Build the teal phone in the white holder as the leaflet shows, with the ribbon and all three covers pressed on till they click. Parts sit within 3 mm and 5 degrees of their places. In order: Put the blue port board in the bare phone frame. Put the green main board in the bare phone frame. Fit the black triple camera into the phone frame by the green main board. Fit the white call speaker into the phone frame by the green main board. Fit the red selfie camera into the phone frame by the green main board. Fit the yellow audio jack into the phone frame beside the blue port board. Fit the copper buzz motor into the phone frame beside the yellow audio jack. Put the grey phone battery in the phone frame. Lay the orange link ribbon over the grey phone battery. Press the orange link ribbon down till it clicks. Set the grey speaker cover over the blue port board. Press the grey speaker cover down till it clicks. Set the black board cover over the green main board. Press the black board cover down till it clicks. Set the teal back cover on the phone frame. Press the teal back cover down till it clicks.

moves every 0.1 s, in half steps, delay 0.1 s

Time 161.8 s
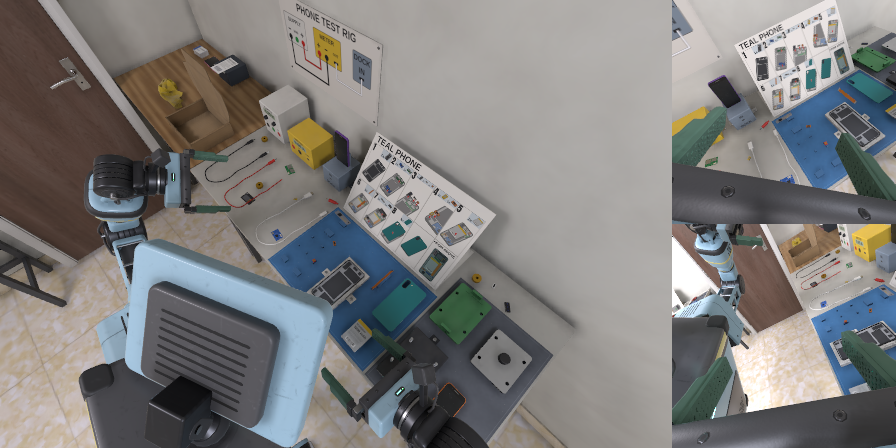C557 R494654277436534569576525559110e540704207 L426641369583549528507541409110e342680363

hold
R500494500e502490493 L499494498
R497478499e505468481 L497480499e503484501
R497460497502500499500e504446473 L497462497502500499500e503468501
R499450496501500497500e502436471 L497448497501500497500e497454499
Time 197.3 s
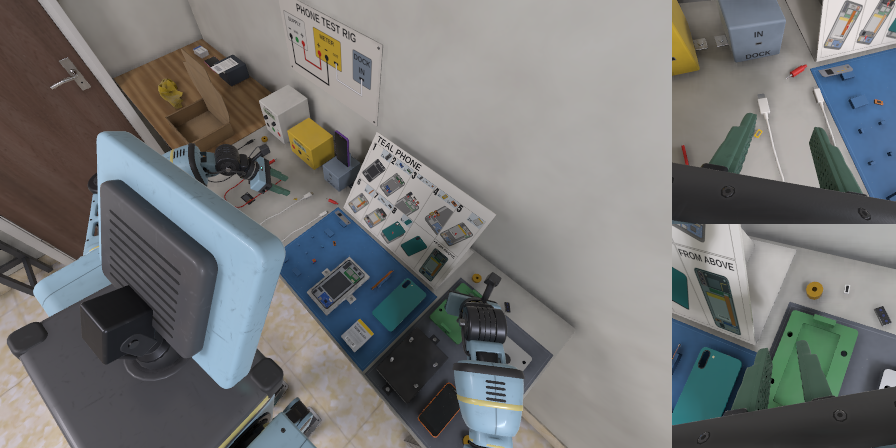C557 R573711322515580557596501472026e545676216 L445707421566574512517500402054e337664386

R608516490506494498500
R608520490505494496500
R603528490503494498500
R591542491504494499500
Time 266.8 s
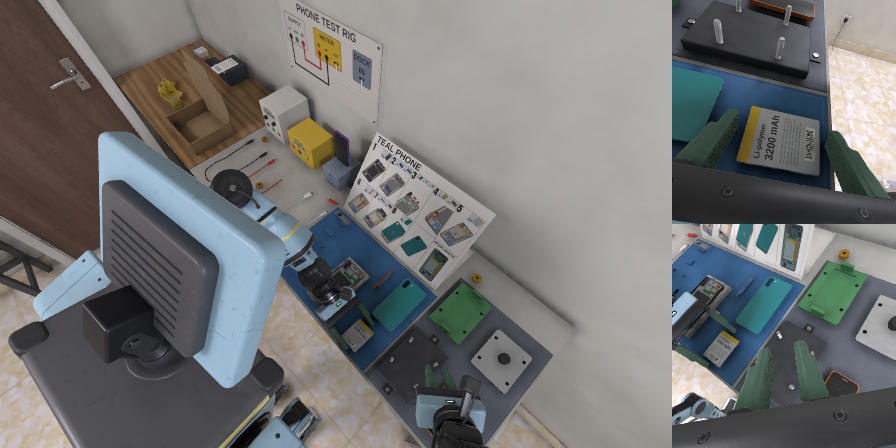C557 R539686274506571570600500491023e513646161 L502731304554557439425501434087e424652371

L500500500500500500497
hold
L500500500500500500497
hold
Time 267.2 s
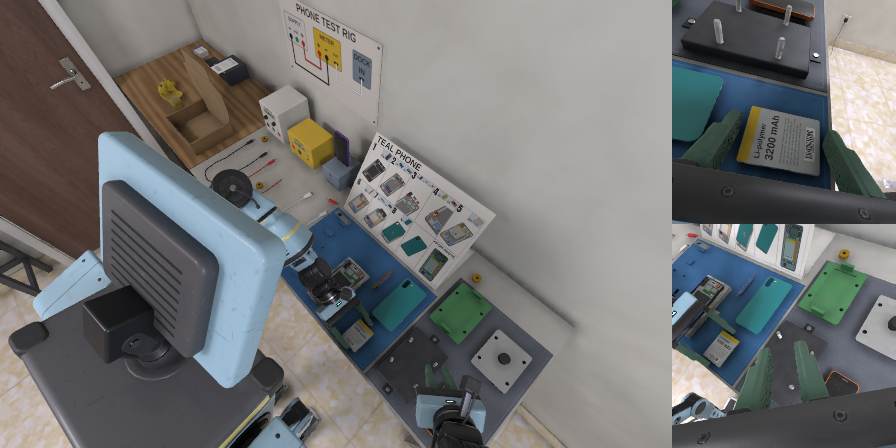C557 R539686274506571570600500491023e513646161 L502731304554557439425501434079e424652371

L500500500500500500497
hold
L500500500500500500497
hold
L500500500500500500497
hold
L500500500500500500497
L500500500500500500497
L500500500500500500497
L500500500500500500497
L500500500500500500497
L500498500500500500497
L498494501500500500497
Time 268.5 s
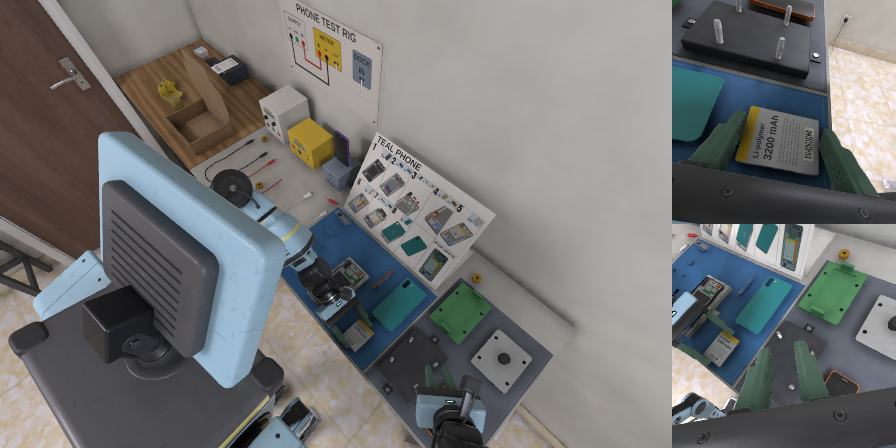C557 R539686274506571570600500491023e513646161 L502731304554557439425501434074e424652371

L496486505500500500497
L490472523500500500497
L481464545
L470470570
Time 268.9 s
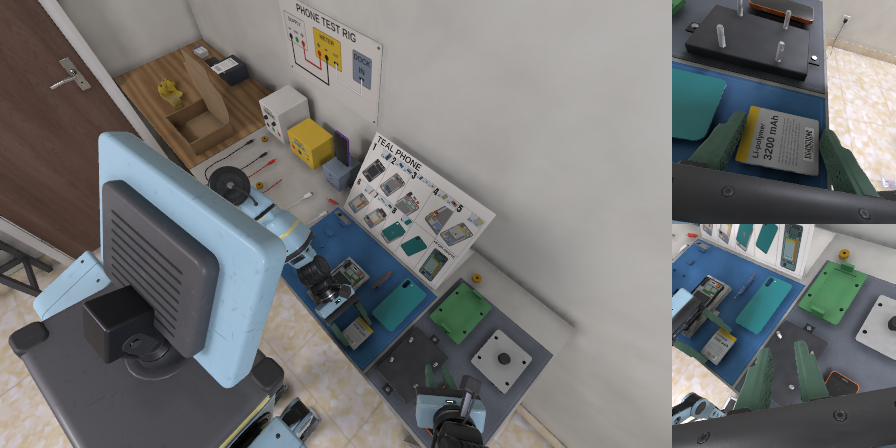C557 R539686274506571570600500491023e513646161 L501728306554557439425501434074e422648372

L460482586
L458492597
L458500597
L459508589500500500497e460488520
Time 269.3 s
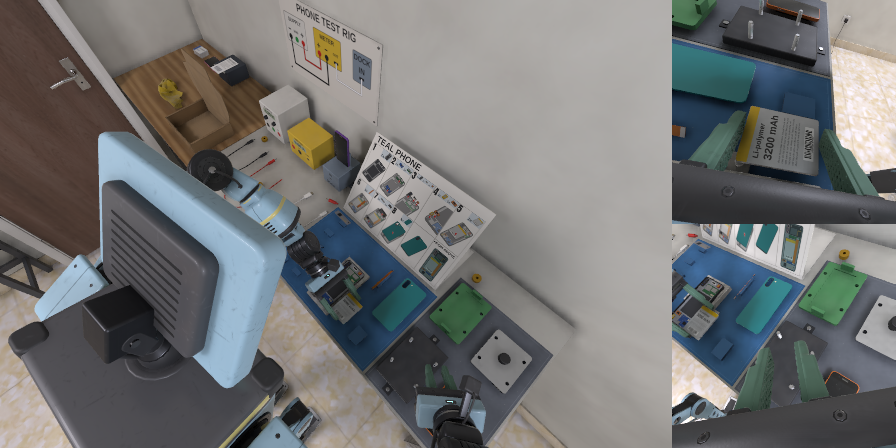C557 R539686274506571570600500491023e513646161 L494723323555557439425501434074e414638377

L465514577500500500497e465498519
L476516551500500500497e481506512
L488516524501500502497e495512506
L499510508501500502497e501508502
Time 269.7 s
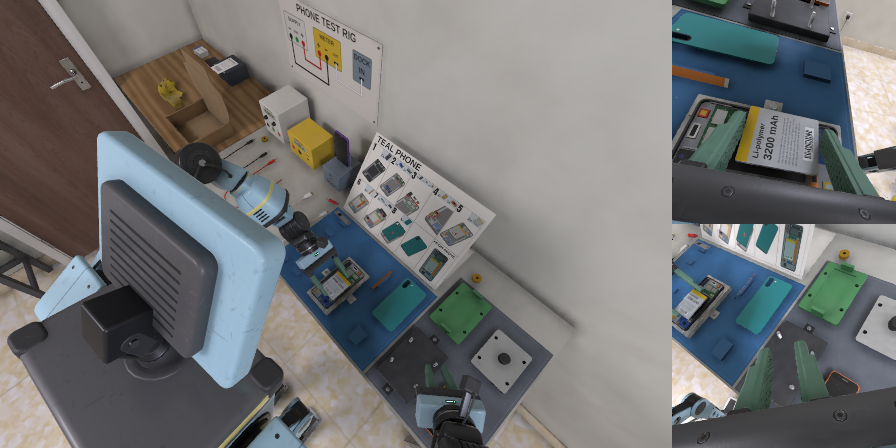C557 R539686274506571570600500491023e513646161 L487725339555557439425501434074e407637380

hold
hold
hold
L501502502
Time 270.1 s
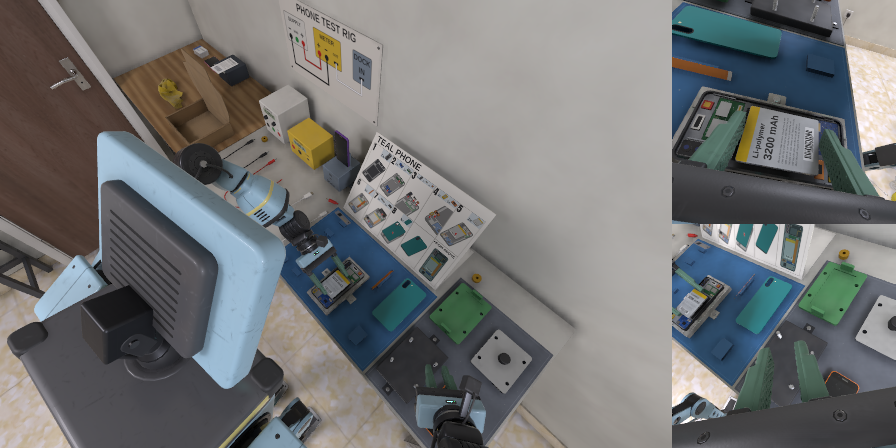C557 R539686274506571570600500491023e513646161 L487726341554558439425501434074e407638381

L504502502500502500500
L506504501
L506506501
L503506500
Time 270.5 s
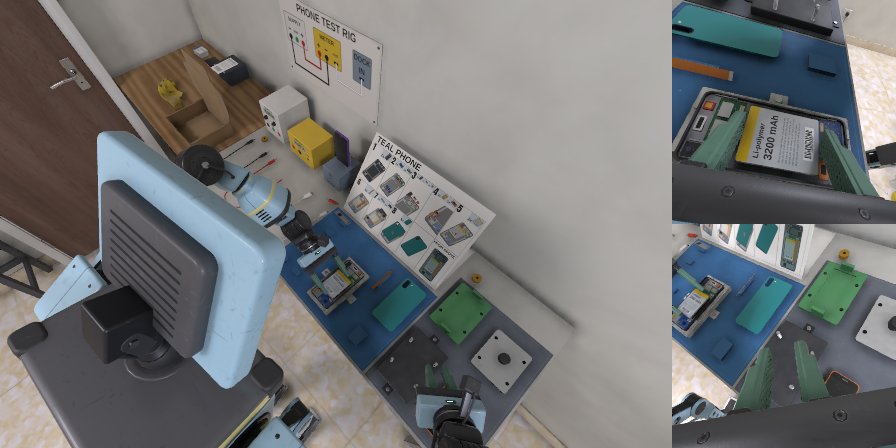C557 R539686274506571570600500491023e513646161 L487727341554558439424501435074e408638380

L503504500
hold
L500500500500500500497
L500500500500500500497
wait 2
L500500500500500500510
L500500500500500500505
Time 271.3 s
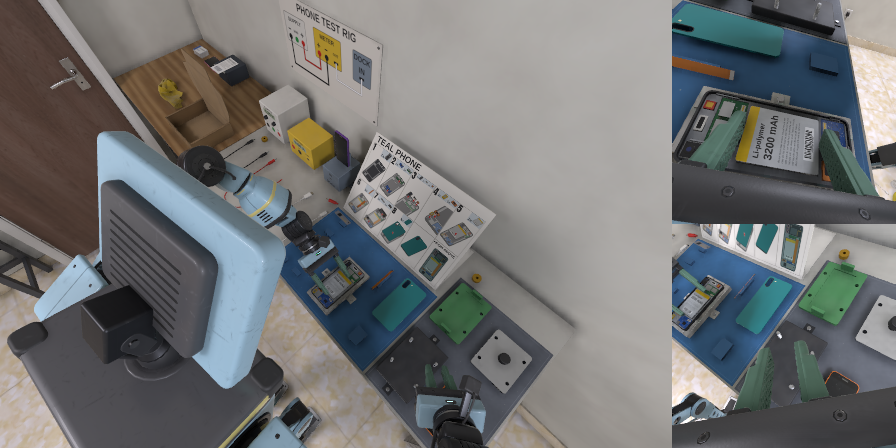C557 R539686274506571570600500491023e513646161 L488728341554558439424501435074e408639380

hold
hold
L500498500
L498494501
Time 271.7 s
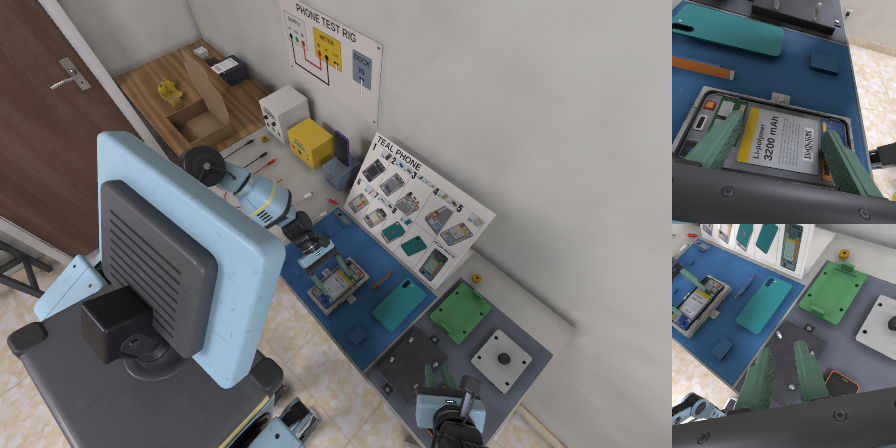C557 R539686274506571570600500491023e513646161 L488728341554558439424501435079e408639380

L498488501
L497482502
L497484502500500500508
L498492501
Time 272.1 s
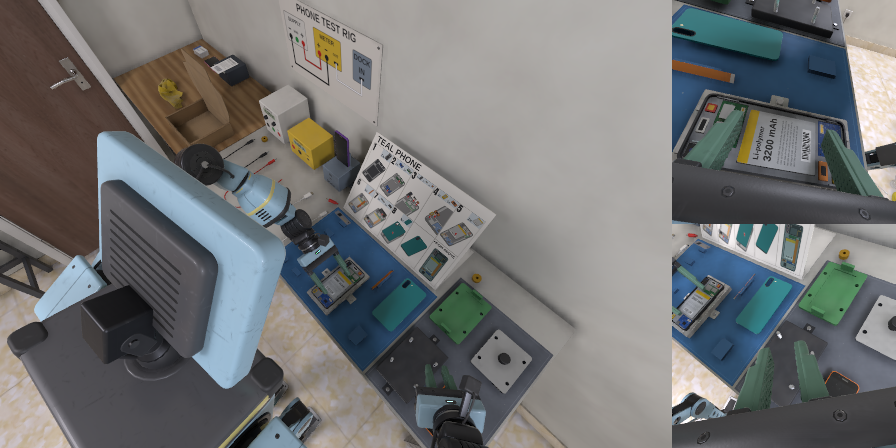C557 R539686274506571570600500491023e513646161 L488725341554558439424501435079e408637380

hold
hold
hold
hold
L500486500
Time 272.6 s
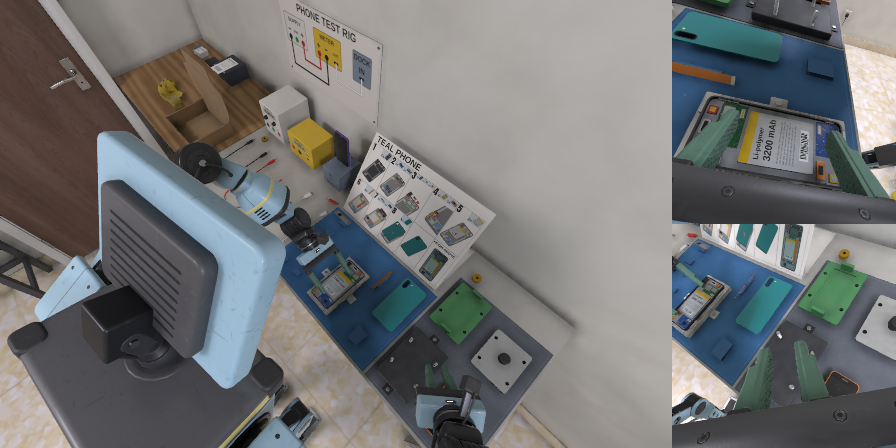C557 R539686274506571570600500491023e513646161 L487724341554558439424501435087e407636380

L500470500
L501452502e488464494
L498444501e484456492
L500448500e487464492
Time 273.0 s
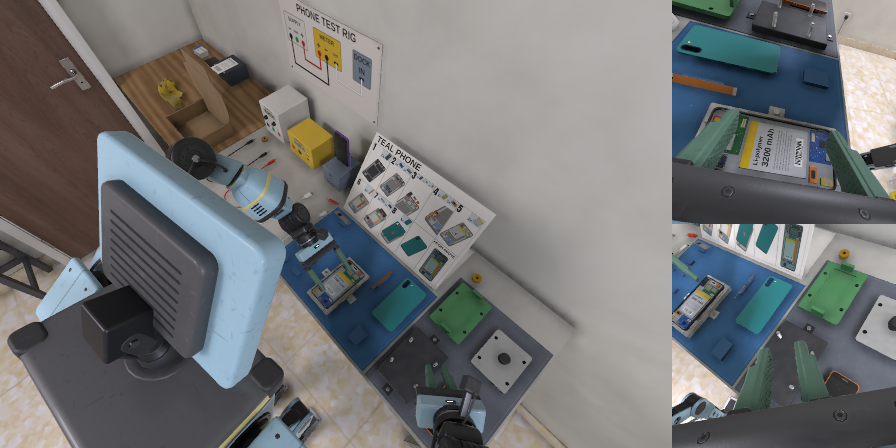C557 R539686274506571570600500491023e513646161 L487717341554557439424501435087e406631379

L500462500
L500480500500502500500
hold
hold
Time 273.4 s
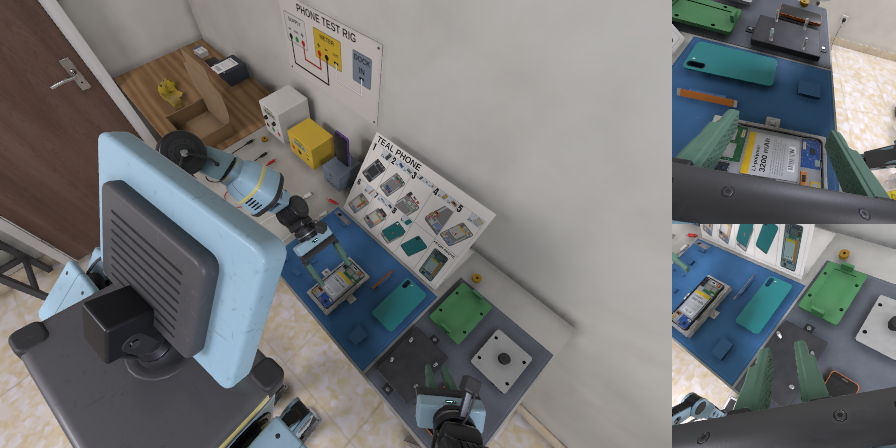C557 R539686274506571570600500491023e513646161 L487710341554557438424502435087e404625378

hold
hold
L504498499
L517496499501496494500
L533494500503494488500
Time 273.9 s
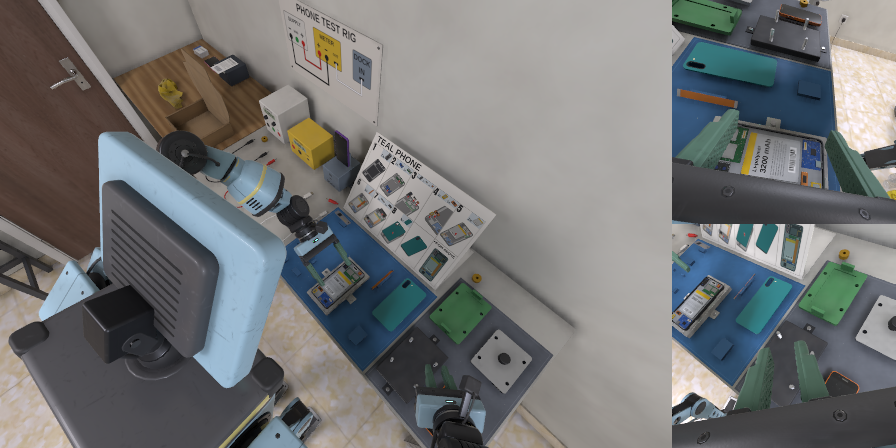C557 R539686274506571570600500491023e513646161 L488710341554557438424502435087e404625377

L545494503505490484500e505520506
L558490504508486481500e506520505
L568486506511482479500e504530509
L572486513513480480500e504538512
